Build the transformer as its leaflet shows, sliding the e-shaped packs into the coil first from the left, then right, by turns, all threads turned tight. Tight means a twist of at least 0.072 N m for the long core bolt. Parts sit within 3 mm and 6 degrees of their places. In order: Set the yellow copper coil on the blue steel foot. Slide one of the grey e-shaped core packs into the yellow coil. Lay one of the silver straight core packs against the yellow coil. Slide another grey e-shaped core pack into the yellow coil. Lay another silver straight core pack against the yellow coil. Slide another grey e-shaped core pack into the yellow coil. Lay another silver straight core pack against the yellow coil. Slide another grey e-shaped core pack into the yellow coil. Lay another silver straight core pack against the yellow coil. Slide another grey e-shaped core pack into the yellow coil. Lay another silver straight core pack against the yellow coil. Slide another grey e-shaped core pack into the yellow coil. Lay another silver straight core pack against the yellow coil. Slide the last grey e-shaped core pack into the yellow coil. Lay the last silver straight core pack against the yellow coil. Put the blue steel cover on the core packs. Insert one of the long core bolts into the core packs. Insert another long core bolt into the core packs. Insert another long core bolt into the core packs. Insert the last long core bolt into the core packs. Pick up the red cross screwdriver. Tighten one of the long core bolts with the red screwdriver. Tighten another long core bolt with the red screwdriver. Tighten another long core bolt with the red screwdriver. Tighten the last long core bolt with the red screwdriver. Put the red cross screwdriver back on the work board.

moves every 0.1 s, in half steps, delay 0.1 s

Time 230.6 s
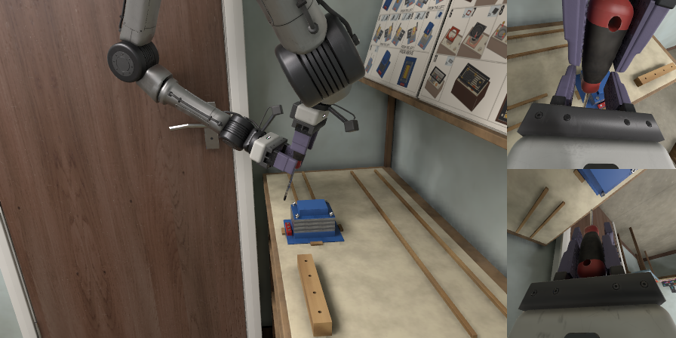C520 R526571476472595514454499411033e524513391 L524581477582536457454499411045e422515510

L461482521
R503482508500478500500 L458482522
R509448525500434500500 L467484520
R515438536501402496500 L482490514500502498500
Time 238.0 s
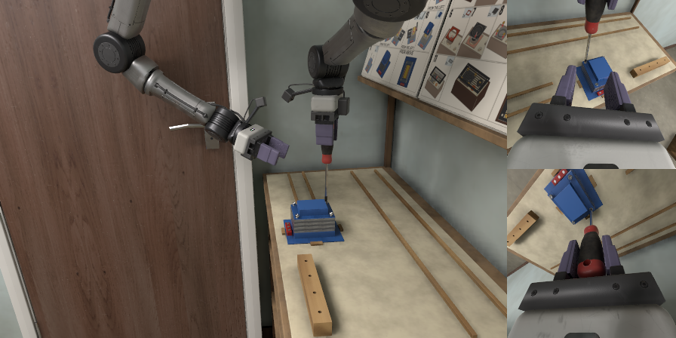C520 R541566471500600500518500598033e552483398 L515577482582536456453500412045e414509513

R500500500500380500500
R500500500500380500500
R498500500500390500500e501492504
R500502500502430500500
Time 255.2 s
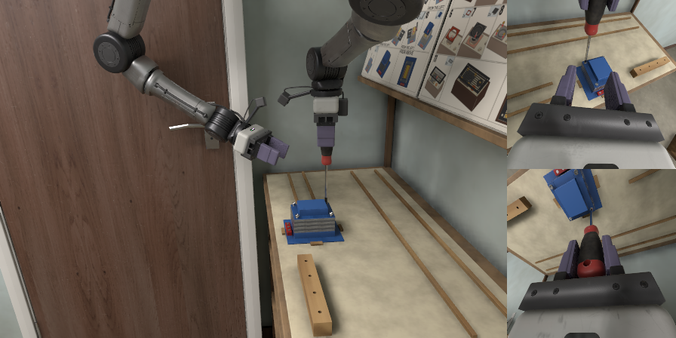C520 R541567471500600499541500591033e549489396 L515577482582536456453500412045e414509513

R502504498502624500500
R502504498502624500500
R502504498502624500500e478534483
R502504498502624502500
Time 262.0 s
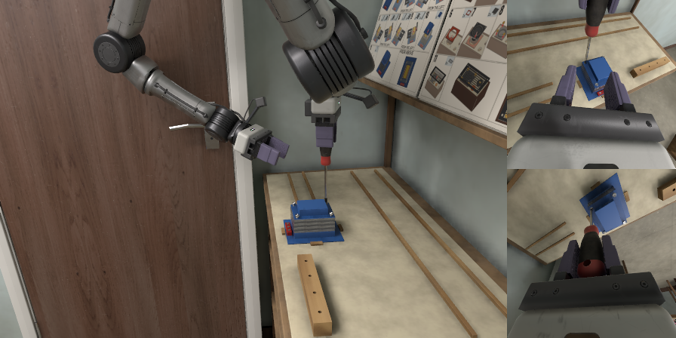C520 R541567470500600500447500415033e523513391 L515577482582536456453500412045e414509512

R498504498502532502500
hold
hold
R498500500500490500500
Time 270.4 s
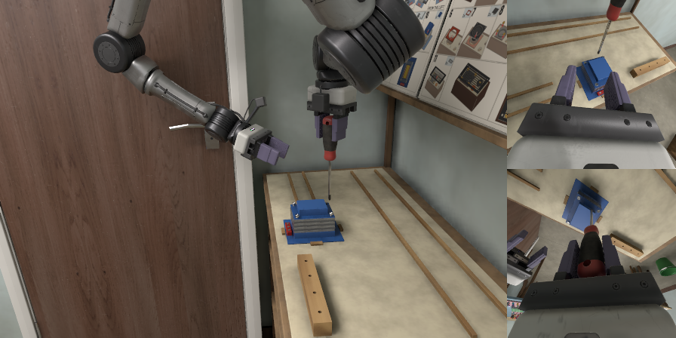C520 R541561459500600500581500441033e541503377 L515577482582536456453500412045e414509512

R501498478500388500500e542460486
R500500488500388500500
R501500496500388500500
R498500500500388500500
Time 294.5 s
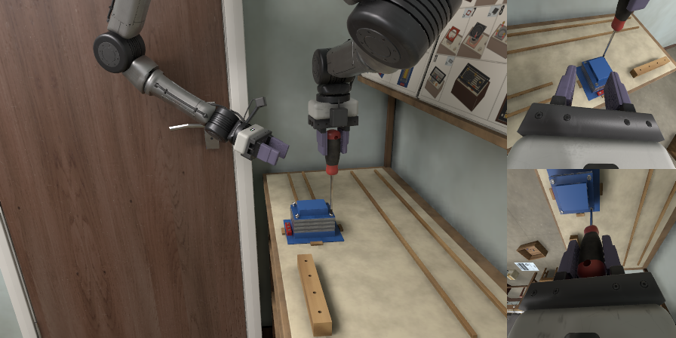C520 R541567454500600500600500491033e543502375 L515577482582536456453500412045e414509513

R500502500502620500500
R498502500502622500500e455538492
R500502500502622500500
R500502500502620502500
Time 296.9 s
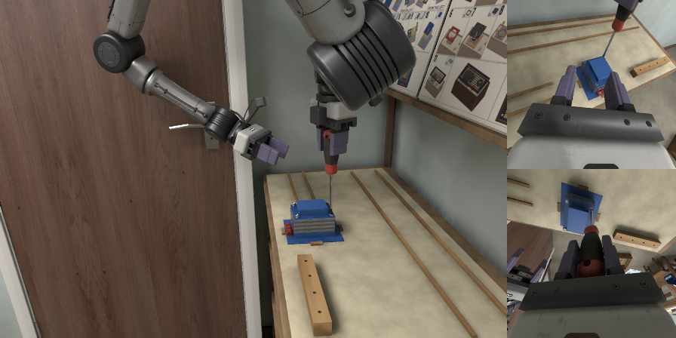C520 R541567454500600500564500423033e537508373 L515577482582536456453500412045e414509513

R500500500500382500500e547456511
R502500502500382500500
R500500500500382500500
R498500500500382500500
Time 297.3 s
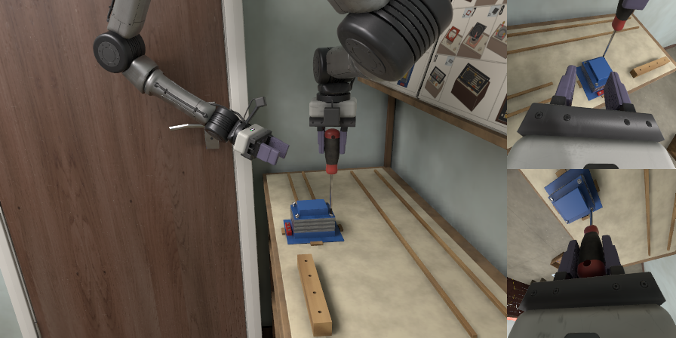C520 R541567454500600500600500498033e546499376 L515577482582536456453500412045e414509512

R500498502500382500500
R500498502500382500500
R500498502500382500500e531456521
R500500500500382500500
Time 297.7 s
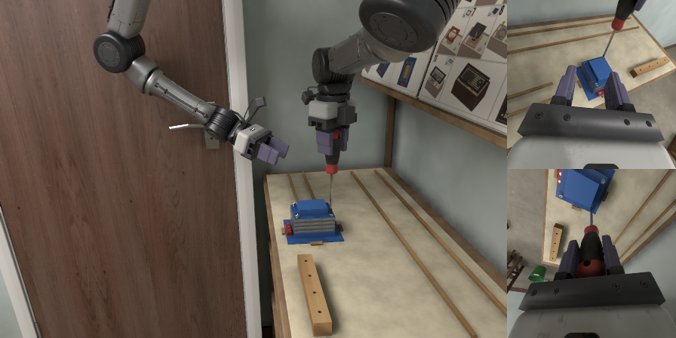C520 R541567455500600500568500574033e553491379 L515577482582536456453500412045e414509512

R500500500500380500500
R498500500500380500500
R498498500500382500500
R500498500500382500500e519458525
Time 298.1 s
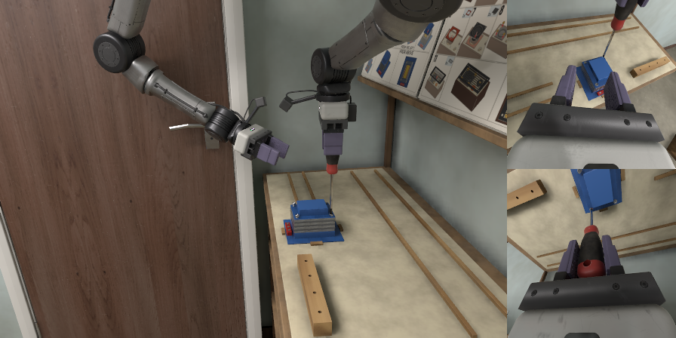C520 R541567454500600500488500599033e557483384 L515577482582536456453500412045e414509512

R500500500500390500500
R500504500500430500500
R500506500500480500500
R500504500502544500500
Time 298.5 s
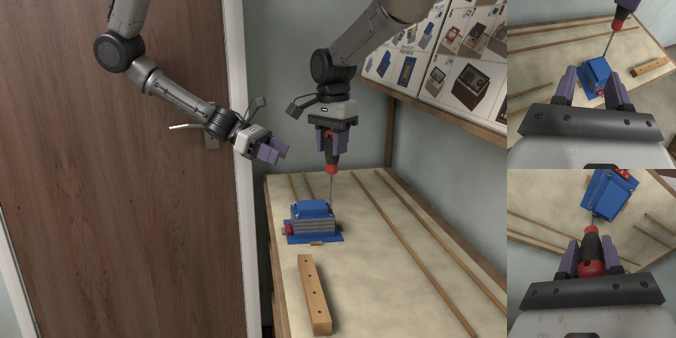C520 R541567455500600500432500573033e559478387 L515577482582536456453500412045e414509512

R500504500502594500500
R500504500502618500500
R500502502500622502500e483538477
R500502500502624502500
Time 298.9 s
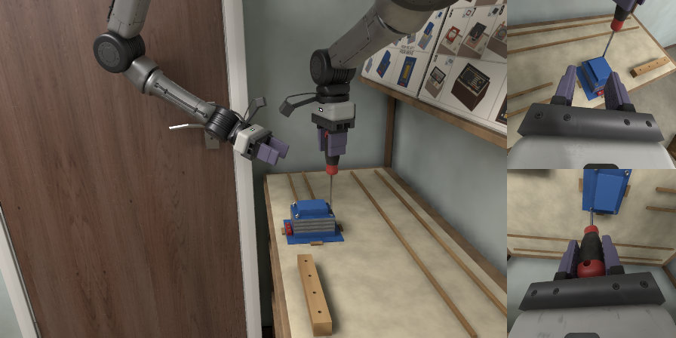C520 R541567455501600500489500599033e556485383 L515577482582536456453500412045e414509513

R500504500502624502500
R500502500502624500500
R500502500502624502500e471540480
R500502500502624502500
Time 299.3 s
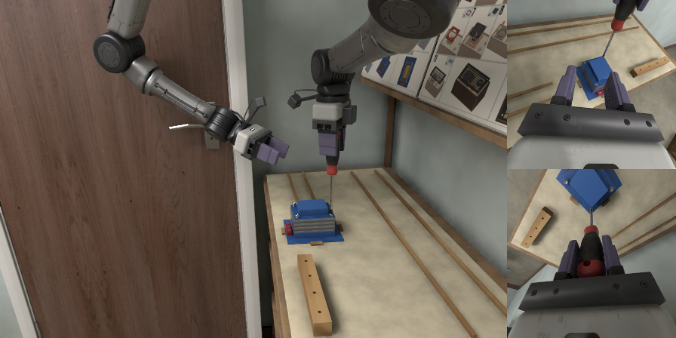C520 R541567455501600500570500571033e551493378 L515577482582536456453500412045e414509513

R500502500502622502500
R500502500500622500500
R500502500502622500500
R500502500502622502500e461540488
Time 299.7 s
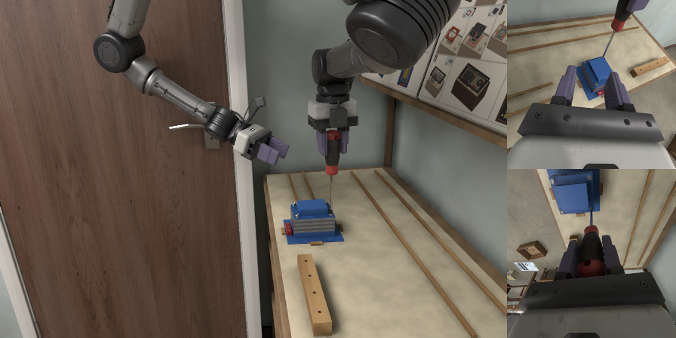C520 R541567455501600499600499491033e543502375 L515577482582536456453500412045e414509512

R500502500502620502500
R500502500502620502500
R500502500502620500500
R500502500502622500500e450536499
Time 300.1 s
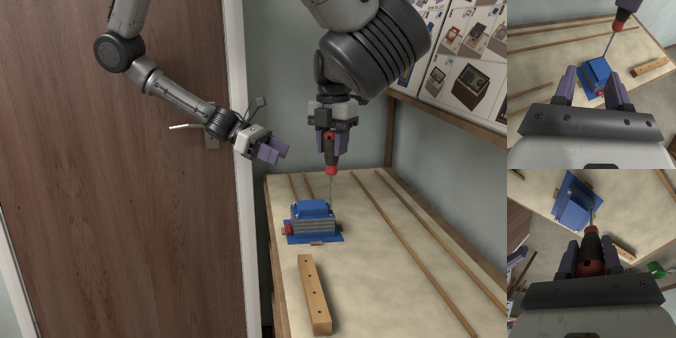C520 R541567454500600500557500418033e533510374 L515577482582536456453500412045e414509513

R500502500500622500500
R500502500500622500500
R498502500502620500500
R500502500502620500500e440530512
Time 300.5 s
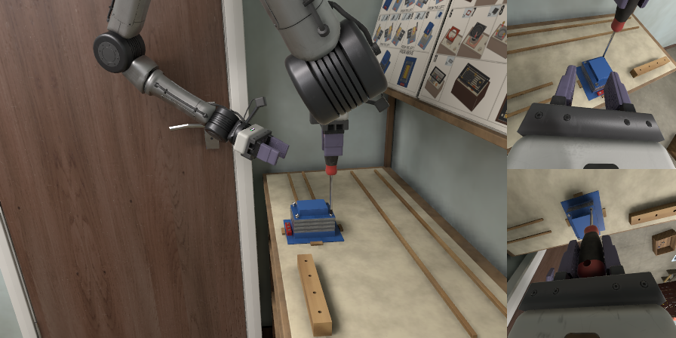C520 R541567454500600500473500404033e521518375 L515577482582536456453500412045e414509512

R500502500502614502500
R500502500500572502500
R498502500500528500500
hold
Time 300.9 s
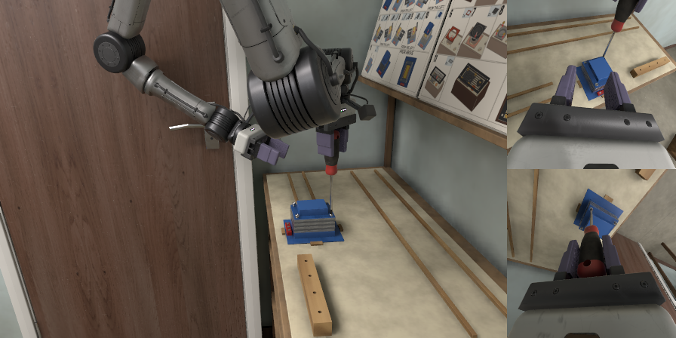C520 R541567454500600500421500439033e513521377 L515577482582536456453500412045e414509512

hold
R500498502500486500500
R500496502500468500500
R500494502500434502500e542484488
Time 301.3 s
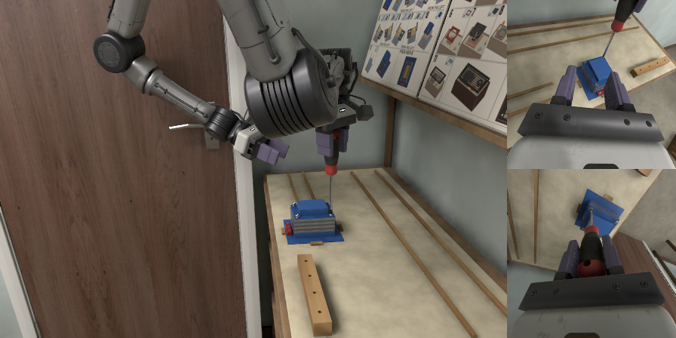C520 R541567454500600500424500435033e514521377 L515577482582536456453500412045e414509512

R500496500500402502500
R502498500500384500500
R500500500502382500500e560466488
R500500500500382500500
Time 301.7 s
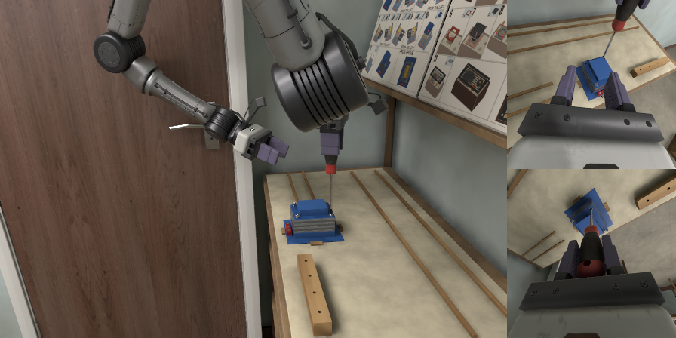C520 R541567455500600500484500401033e526515374 L515577482582536456453500412045e414509513

R502500498500382500500
R500498500500382500500
R500498500500382502500e552460503
R502498502500382500500
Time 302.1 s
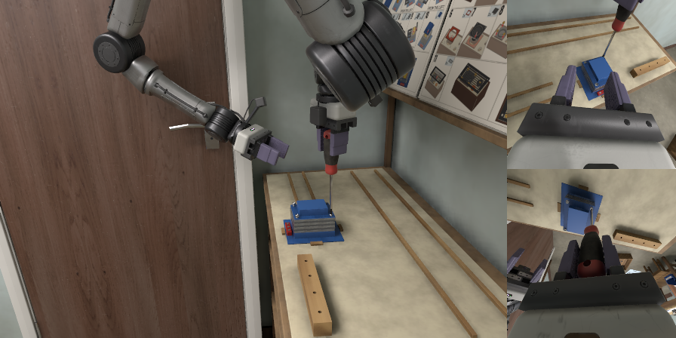C520 R541567454500600500564500423033e537507374 L515577482582536456453500412045e414509512

R502500500500382500500
R498500500500382500500
R500500500500382500500e542456514
R500498502500382500500
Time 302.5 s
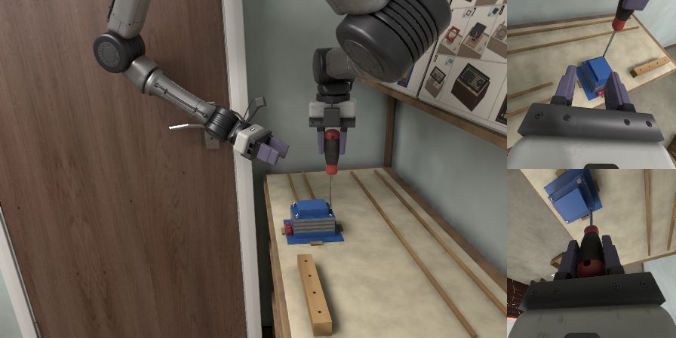C520 R541567454500600500600500498033e546499376 L515577482582536456453500412045e414509512

R500498502500382500500
R498498502500382500500
R500500500500382500500
R500500500500382500500
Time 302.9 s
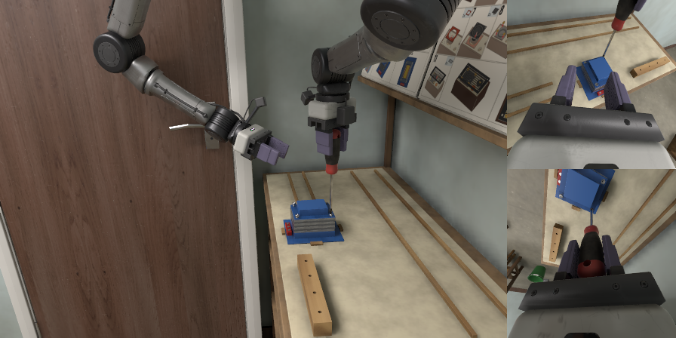C520 R541567455500600500567500574033e553491379 L515577482582536456453500412045e414509512

R500500500500382500500
R500498500500382500500e523458523
R500498500500382500500
R500500500500382500500
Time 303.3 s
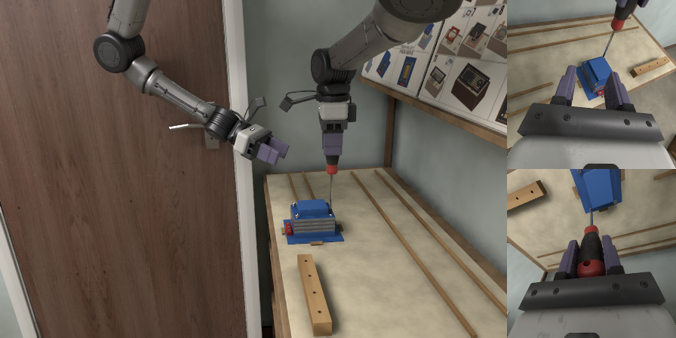C520 R541567454500600500488500599033e557482384 L515577482582536456453500412045e414509512

R498500502500388500500
R500502500500428500500
R500506500500480500500
R500506500500542500500e495512493
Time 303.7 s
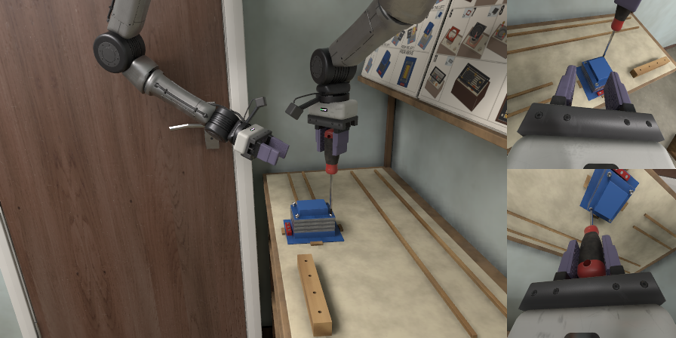C520 R541567454500600500432500573033e559479387 L515577482582536456453500412045e414509512

R500502500500590500500
R500502500502614500500
R500502500502618500500
R500502500502616502500
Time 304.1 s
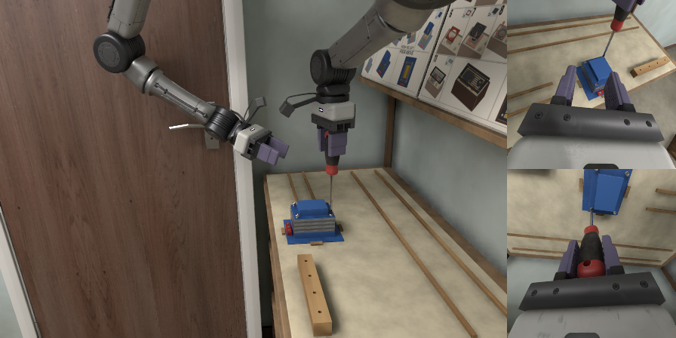C520 R541567454500600500488500599033e556485383 L515577482582536456453500412045e414509512

R500502500502618502500e480536481
R500502500502618502500
R500502500500616502500
R500502500500616502500
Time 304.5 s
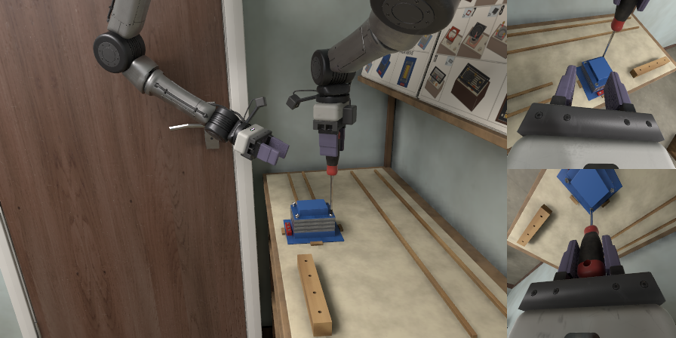C520 R541567454500600500566500575033e551492379 L515577482582536456453500412045e414509513

R500502500502616500500
R500502500502616500500
R500502500502616502500
R500502500502616502500e463538489
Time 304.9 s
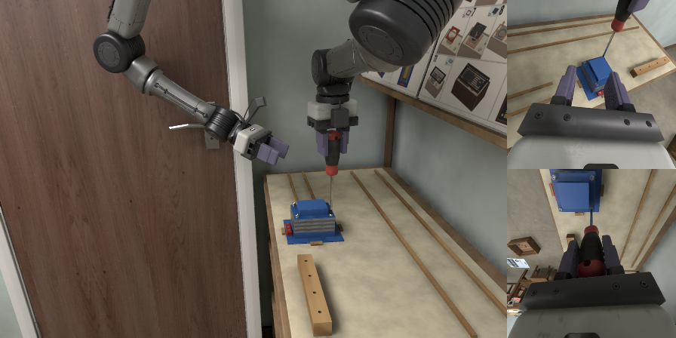C520 R541567454500600500600500502033e544501375 L515577482582536456453500412045e414509513

R500502500502618502500
R500502500500616502500
R500502500500616500500
R498502500502616500500e454536498
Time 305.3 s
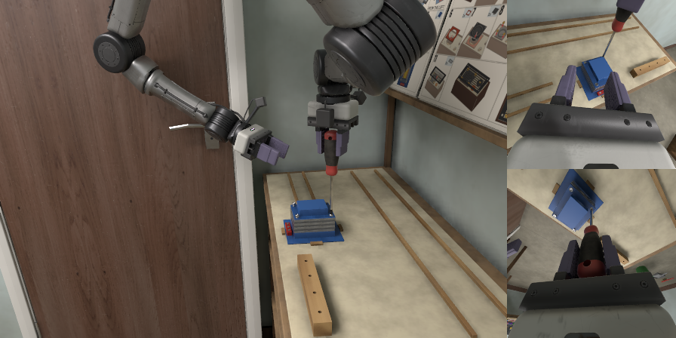C520 R541567454500600500568500427033e535509374 L515577482582536456453500412045e414509512

R498502500502618500500
R500502500502618502500
R500502500500614502500
R500502500500590502500e459522506
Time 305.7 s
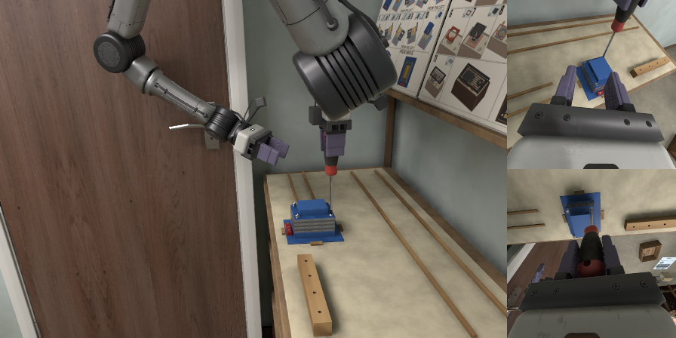C520 R541567454500600500491500400033e524516375 L515577482582536456453500412045e414509513

R498502500502560500500
R500502500502532500500
hold
R500502502500504502500
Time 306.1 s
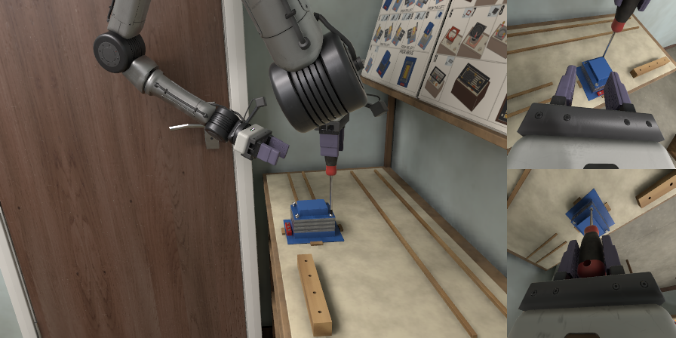C520 R541567454500600500456500410033e521518375 L515577482582536456453500412045e414509512

hold
R498502500500504500500
R498502500500516500500
R498502500500528500500
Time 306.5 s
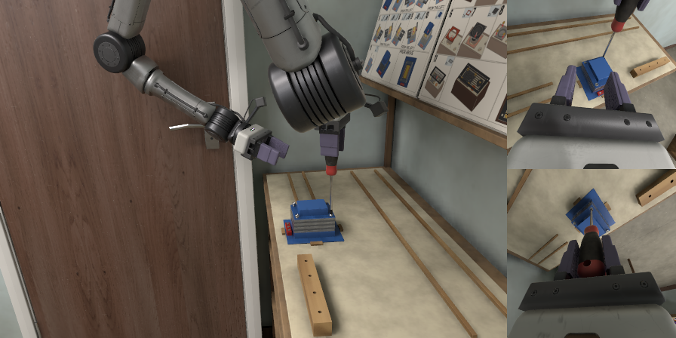C520 R541567454500600500454500411033e520518375 L515577482582536456453500412045e414509512

R498502502500532500500
R500502500500528502500
R500502500500518502500
hold
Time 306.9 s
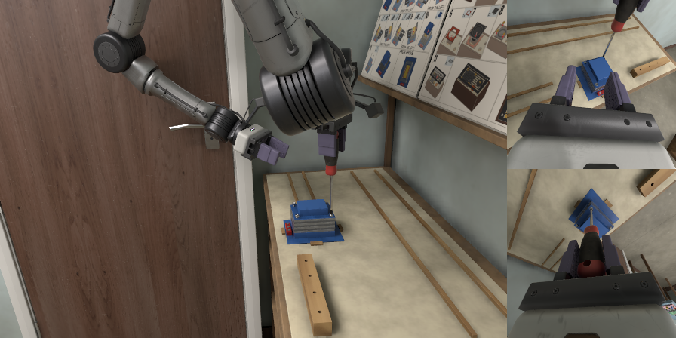C520 R541567454500600500439500421033e517519376 L515577482582536456453500412045e414509512

hold
R498502500500496500500
R498500500500488500500
R498490500
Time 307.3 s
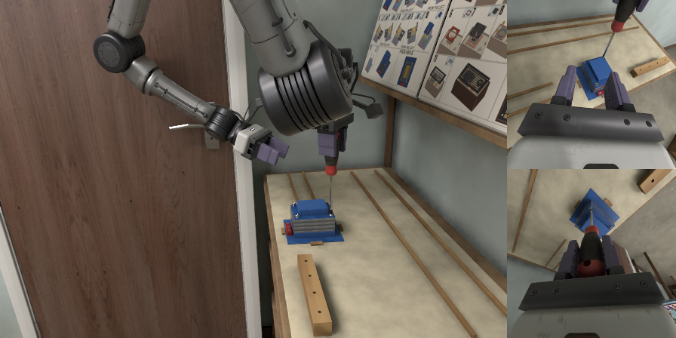C520 R541567454500600500439500421033e518519376 L515577482582536456453500412045e414509512

R500478502500486500500
R500466502500452502500e538482491
R498464502500412500500e559470486
R490474499500390500500e561468486
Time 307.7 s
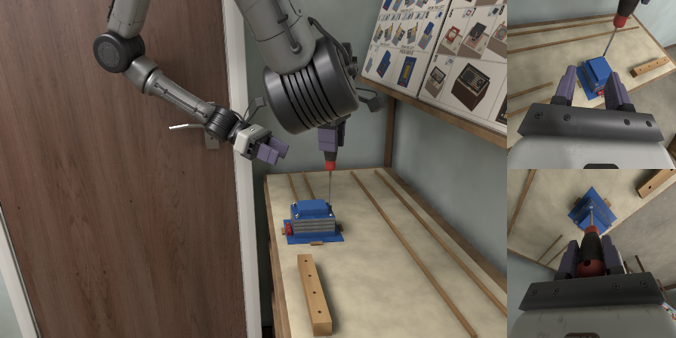C520 R541563454500600500461500408033e524516374 L515577482582536456453500412045e414509512

R478490499500386500500e552470489
R468498499500386500500e546472492
R462500499500386500500e541470498
R456500500500386502500e538472501
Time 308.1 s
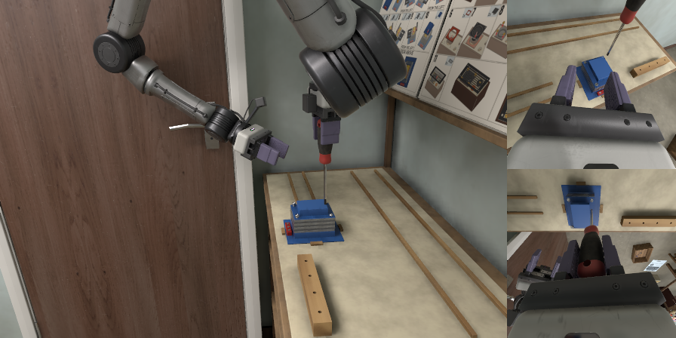C520 R536561454500600500541500409033e534510372 L515577482582536456453500412045e414509513

R454500499500386502500e535470507
R456498500500386500500e535470511
R460498500500388500500e534466515
R465500501500388500500e535464521
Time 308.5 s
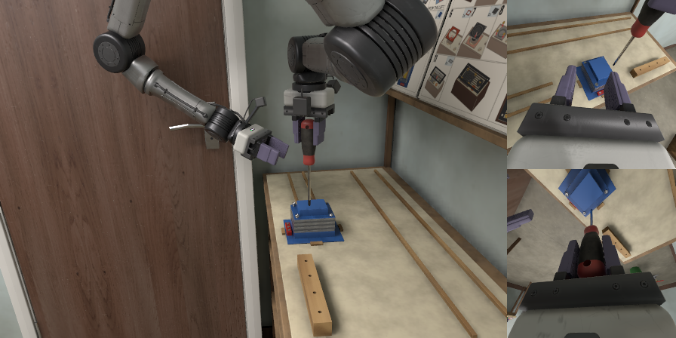C520 R526561454500600500595500469033e542504375 L515577482582536456453500412045e414509512

R474500500500388500500
R484498500500386500500
R492498501500386502500
R498504500500386500500
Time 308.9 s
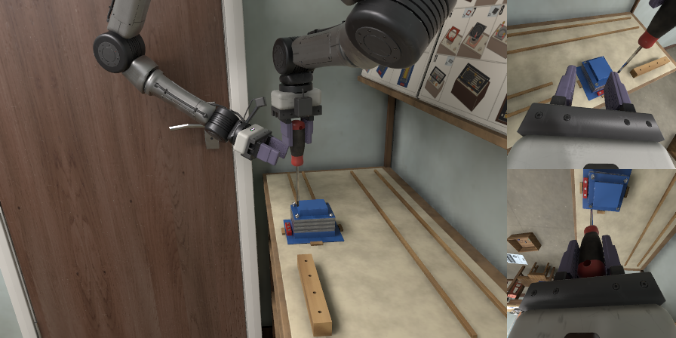C520 R521561454500600500588500548033e549495380 L515577482582536456453500412045e414509512

R500508500500394500500
R500512500500432500500
R500514500500474500500
R498510500
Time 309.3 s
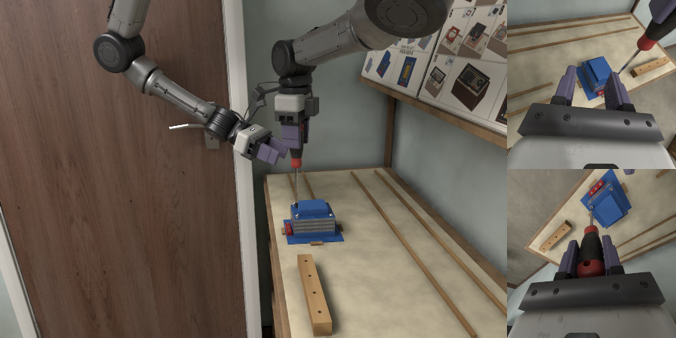C520 R521563454500600500544500590033e552490383 L515577482582536456453500412045e414509512

hold
hold
hold
R500506500
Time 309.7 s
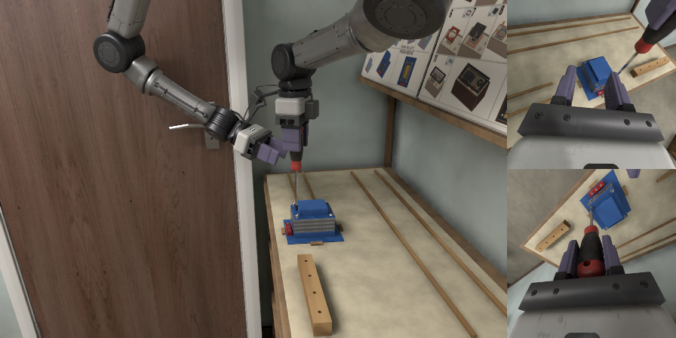C520 R521563454500600500544500590033e552490383 L515577482582536456453500412045e414509512

R500512500
R500516500
R500516500500508500500
R500510500500546500500e487520492
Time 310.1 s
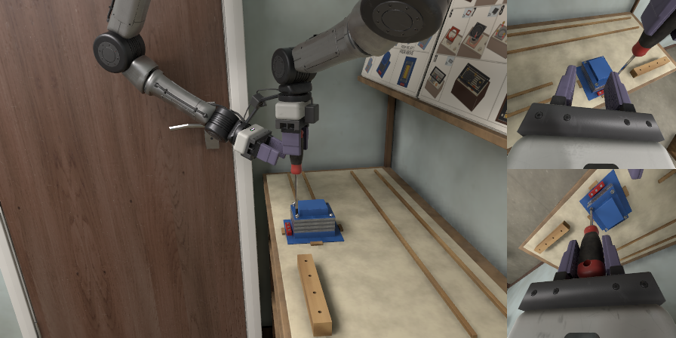C520 R521566454500600500546500589033e551492383 L515577482582536456453500412045e414509512

R498506502500590500500e476536481
R498506500502612500500
R500506500502618500500
R500506500502618500500
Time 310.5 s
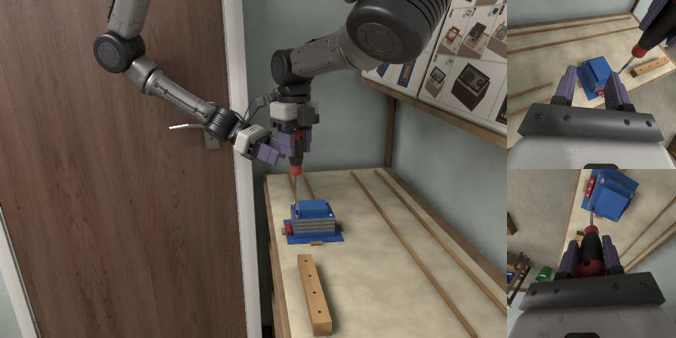C520 R521566454501600499593500537033e545500379 L515577482582536456453500412045e414509513

R500506500502618500500
R500506500502618500500e451544475
R500504498504618503500
R500504500502618500500
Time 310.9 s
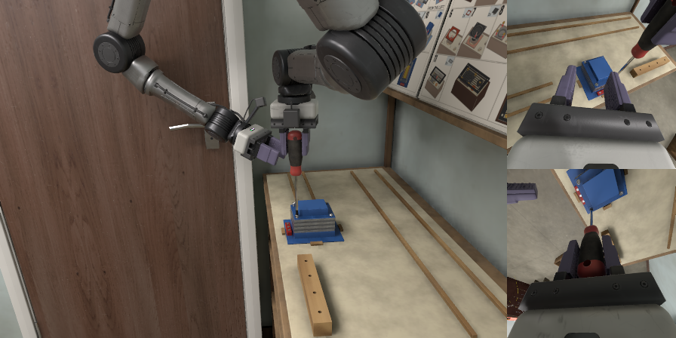C520 R521567454500600499589500455033e534510374 L515577482582536456453500412045e414509513

R498504500502618500500
R498504500502618500500e437540489
R500504500502618502500
R500504500502618502500
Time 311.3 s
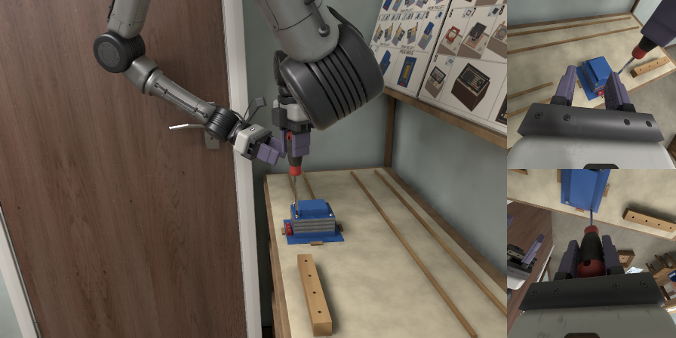C520 R521567454500600499526499403033e521518373 L515577482582536456453500412045e414509513

R498504500502618500500e427532500
R498504500502618500500
R500504500502618500500
R500504500502618500500e421522513
